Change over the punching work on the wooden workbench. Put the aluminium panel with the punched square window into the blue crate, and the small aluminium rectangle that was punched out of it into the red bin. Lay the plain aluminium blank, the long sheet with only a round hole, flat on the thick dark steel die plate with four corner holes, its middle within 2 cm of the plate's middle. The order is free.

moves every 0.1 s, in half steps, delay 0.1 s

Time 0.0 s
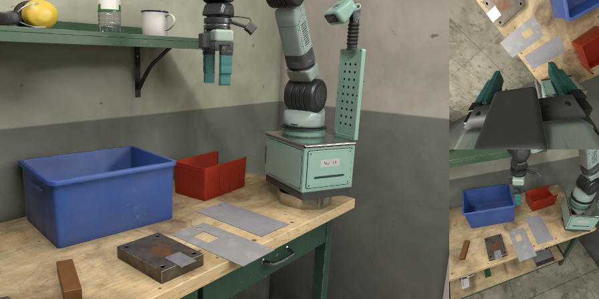C513 R497521529500600500460500592094e547453593

hold
R507516496505498503500
R518542488512492509500
R530568481518488517500
R535582476521486522500
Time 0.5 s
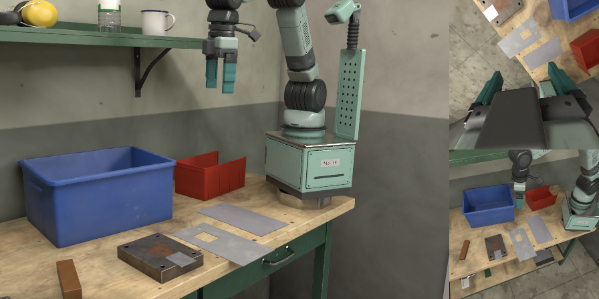C513 R500529527493599508456490590094e548454589

R539590471523484523500
R541594469525484523460
R541592471527484524460
R541590471525484523460
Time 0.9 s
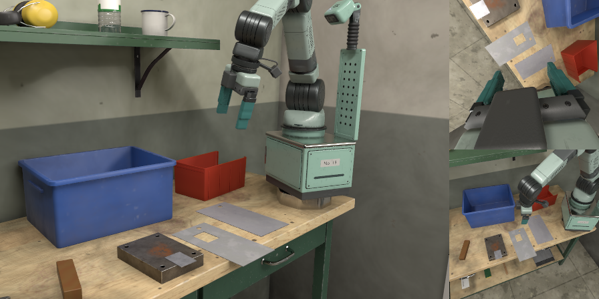C513 R509548521475594523450467580076e552460576

R541592469524484525466
R541590471524484525500
R543592470527484524500
R541588469527486524500
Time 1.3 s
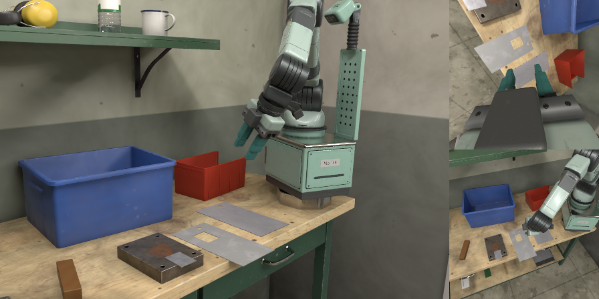C513 R517567515456582536450444566042e560473559

R539588471524486525500
R541590471524484525500
R541592471524484525500
R541590471524484525500
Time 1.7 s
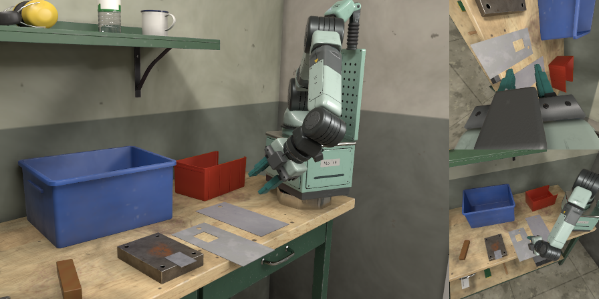C513 R526586508438565544456425549042e571494544

R540592473525482523500
R539592477525482523500
R534592482525482523500
R533596486525480523500
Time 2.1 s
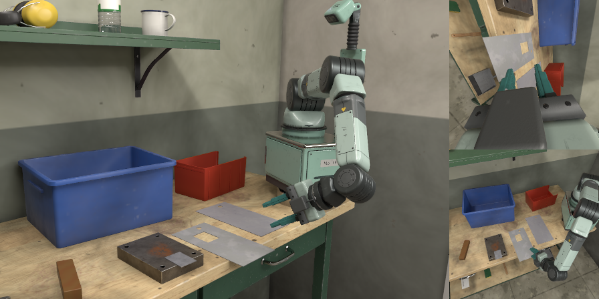C513 R534606504423544545465411528042e582522535

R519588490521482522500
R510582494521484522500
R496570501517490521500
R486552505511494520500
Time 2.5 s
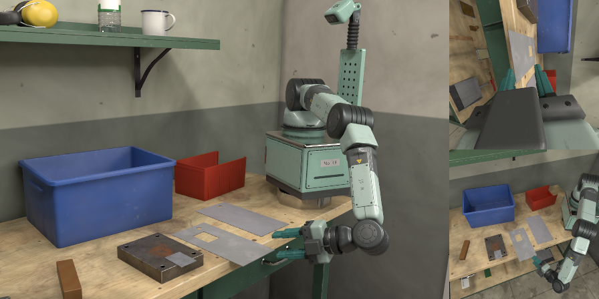C513 R537622502412524541478403511042e587551537

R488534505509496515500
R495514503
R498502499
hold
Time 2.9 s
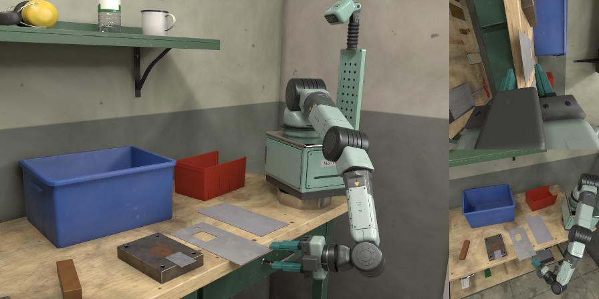C513 R535627503410517541484401507042e586561539

hold
hold
R492488506499500498500
R482474514496500493500
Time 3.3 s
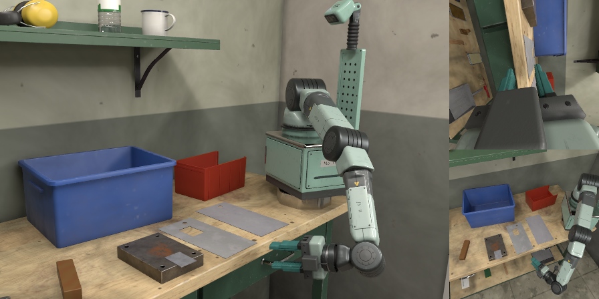C513 R534626504410518541484402507042e587559539

R465462522493502486500
R448460534490504481500
R430466546489504479500
R420474552489506479500
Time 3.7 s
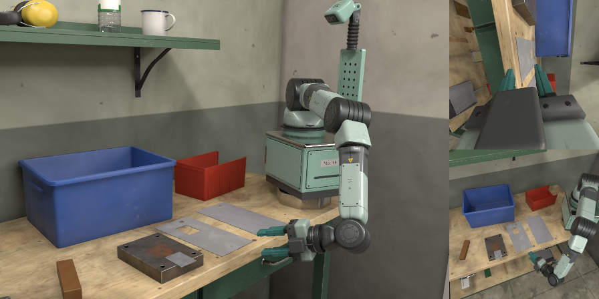C513 R524619510414531540472405514042e583535535

R416486554491506479500
R424494553492504481500
R434502549493502486500e449454505
R445510544494502490500e457474505
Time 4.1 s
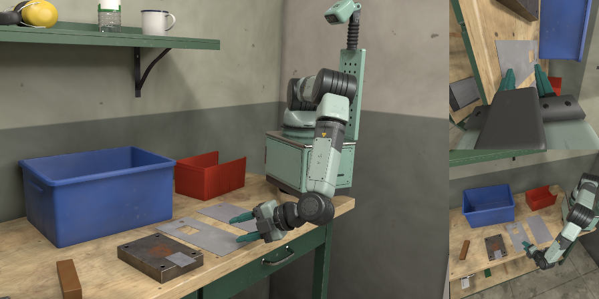C513 R508617521420544541461410520042e572521535

R465520530e473496501
R481522518499500498500
R492516508
R498506501
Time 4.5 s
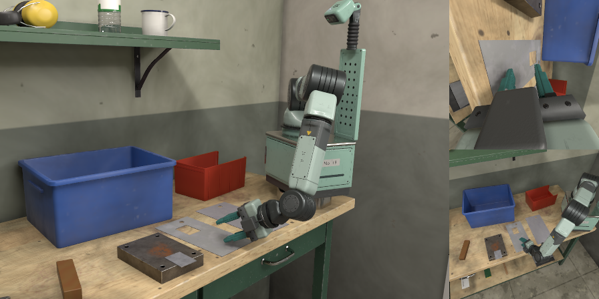C513 R502621525421547540458412521042e568521535

hold
hold
R489498510
R480498520
R476500523
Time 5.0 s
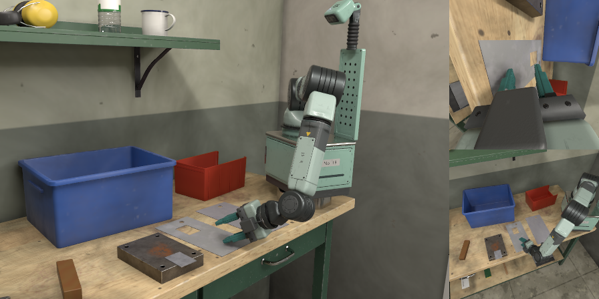C513 R501621527421547540458412521042e567521535

R480502520
R489502512
hold
hold
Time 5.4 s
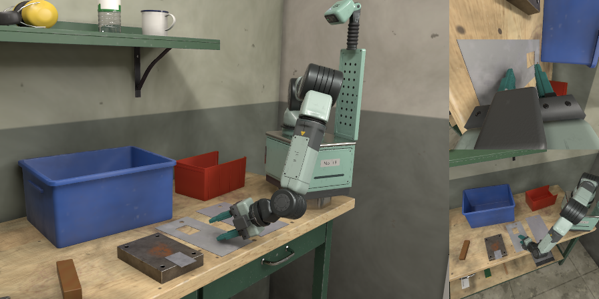C513 R498621530421547540458412521042e566520536

hold
R500502500
R500508500
R500512500
R500510500
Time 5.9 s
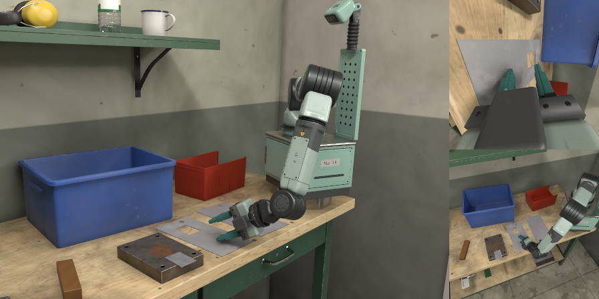C513 R498622530421547540458412521041e566522535

R505508495
R514506487
R527506474
R538506465
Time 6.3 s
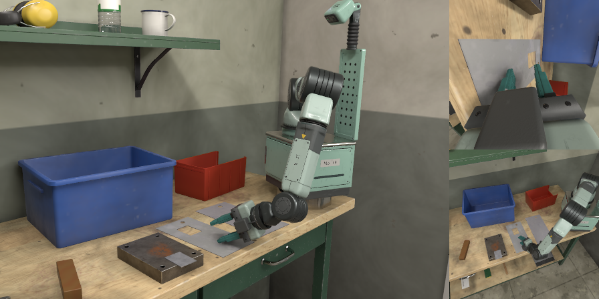C513 R500622528421546541459411521041e567523535

R544506458
R546506458
R543506462
R535506470
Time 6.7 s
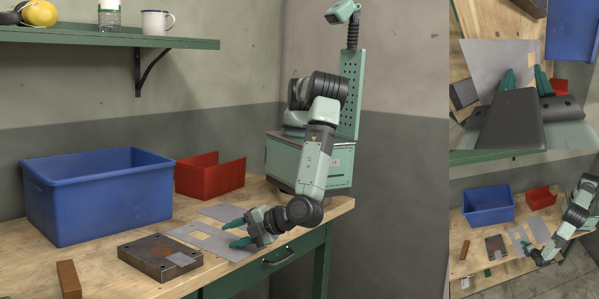C513 R509622519421546541459411521041e570525535

R522506479
hold
hold
hold
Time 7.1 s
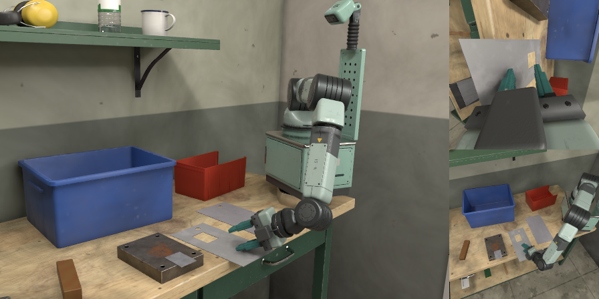C513 R511622517421546541459411521041e571526535

R515484491
R529464483
R555462465501500502500
R574482453504500507500
R587504444507494514500
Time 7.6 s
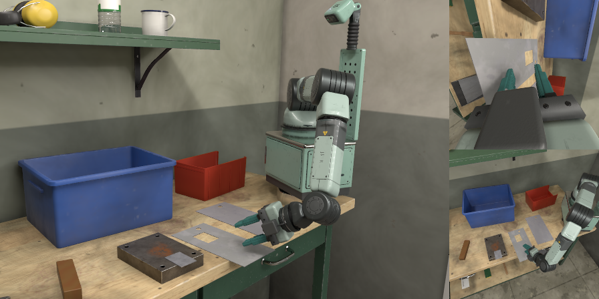C513 R519617512421545541460411521042e577525535

R580518448510490519500
R563534458512488524500
R536542472512490526500
R509542488510494523500
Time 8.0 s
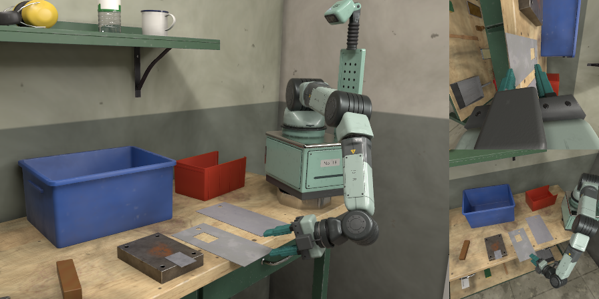C513 R534621502413530538472405512042e587547536

R492534498508496519500
R491522502505498512500
hold
hold
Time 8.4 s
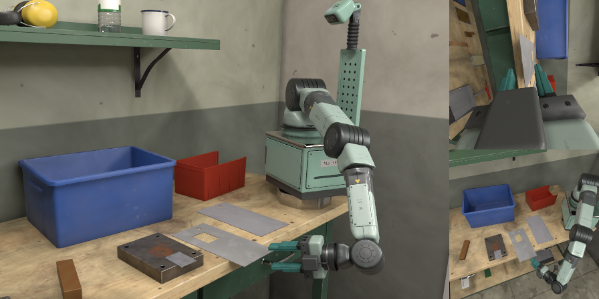C513 R534627502409518537483402507042e587561539

hold
R481502508504500509488
R463504515506500518500
R446506523509502521500
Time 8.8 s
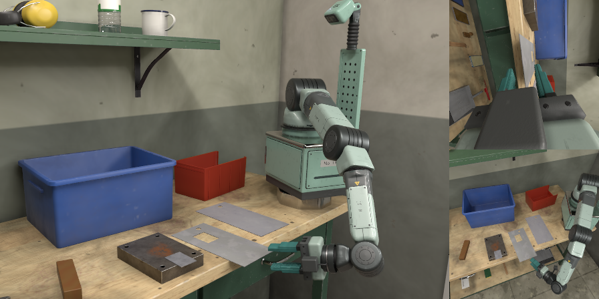C513 R532628503408514538487401505040e585565540

R444504523508502519500
R451502520507500514500
R461500517
R477500508501500502500
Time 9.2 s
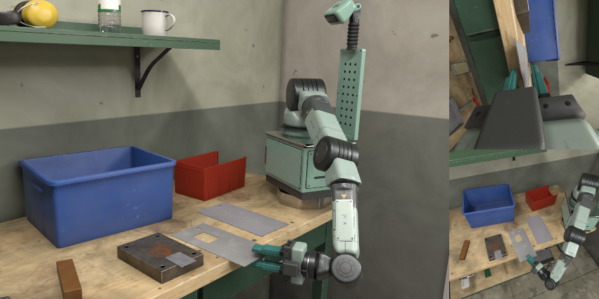C513 R521628507408501538499400500030e580569541

R493500504499500502500
hold
hold
R501500498500500500470
